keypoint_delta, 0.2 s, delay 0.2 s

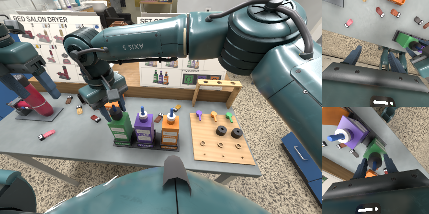R -150 304 267, 1 100 1, -65 2 -76, 47. L -323 208 251, 0 100 1, 100 0 -3, 76. Base. Head 5 46. Camera 465, 0 72 69, 100 0 0

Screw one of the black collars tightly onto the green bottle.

R500500500439501513562500486 L500500500 B500500500
